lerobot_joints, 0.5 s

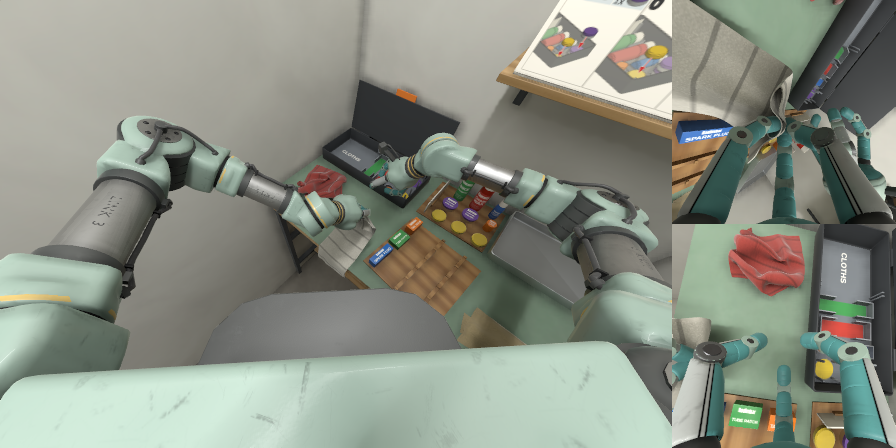R joints 61 44 -73 97 78 -64 137, 603 -174 952, 45 35 -82, 42 -89 -15, 44, tips 0 -30 146, 26 15 147, -26 15 147. L joints 85 11 -124 106 27 -51 -13, 509 -103 936, 50 -54 -67, 86 34 37, 0, tips 0 5 148, 8 -7 149, -6 -3 148. Torso joints 469. Base. Head -3 56. Camera 98 -5 1492, 55 -3 -83, -5 -100 0
{"right_j1.pos": 61.1, "right_j2.pos": 44.2, "right_j3.pos": -73.0, "right_j4.pos": 97.1, "right_j5.pos": 78.0, "right_j6.pos": -63.8, "right_j7.pos": 137.5, "right_grip.pos": 31, "right_thumb_x.pos": 0.0, "right_thumb_y.pos": -30.1, "right_thumb_z.pos": 146.1, "right_index_x.pos": 26.0, "right_index_y.pos": 14.8, "right_index_z.pos": 146.6, "right_middle_x.pos": -26.0, "right_middle_y.pos": 14.9, "right_middle_z.pos": 146.7, "left_j1.pos": 85.4, "left_j2.pos": 10.9, "left_j3.pos": -123.6, "left_j4.pos": 106.2, "left_j5.pos": 27.2, "left_j6.pos": -51.1, "left_j7.pos": -12.6, "left_grip.pos": 0, "left_thumb_x.pos": 0.0, "left_thumb_y.pos": 5.1, "left_thumb_z.pos": 148.2, "left_index_x.pos": 8.4, "left_index_y.pos": -7.1, "left_index_z.pos": 149.1, "left_middle_x.pos": -6.3, "left_middle_y.pos": -2.7, "left_middle_z.pos": 148.5, "t1.pos": 468.5, "forward.pos": 0.0, "left.pos": 0.0, "turn_left.pos": 0.0, "pan.pos": -3.1, "tilt.pos": 56.1}

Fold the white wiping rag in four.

{"right_j1.pos": 62.8, "right_j2.pos": 43.7, "right_j3.pos": -72.7, "right_j4.pos": 95.8, "right_j5.pos": 80.1, "right_j6.pos": -64.9, "right_j7.pos": 136.6, "right_grip.pos": 31, "right_thumb_x.pos": 0.0, "right_thumb_y.pos": -30.2, "right_thumb_z.pos": 146.1, "right_index_x.pos": 26.2, "right_index_y.pos": 14.8, "right_index_z.pos": 146.6, "right_middle_x.pos": -26.1, "right_middle_y.pos": 14.9, "right_middle_z.pos": 146.7, "left_j1.pos": 84.9, "left_j2.pos": 9.4, "left_j3.pos": -123.6, "left_j4.pos": 103.0, "left_j5.pos": 27.4, "left_j6.pos": -49.1, "left_j7.pos": -13.6, "left_grip.pos": 33, "left_thumb_x.pos": 0.0, "left_thumb_y.pos": -26.1, "left_thumb_z.pos": 125.7, "left_index_x.pos": -29.1, "left_index_y.pos": 16.7, "left_index_z.pos": 114.1, "left_middle_x.pos": 30.2, "left_middle_y.pos": 17.5, "left_middle_z.pos": 114.0, "t1.pos": 468.5, "forward.pos": 0.0, "left.pos": 0.0, "turn_left.pos": 0.0, "pan.pos": -3.0, "tilt.pos": 56.1}
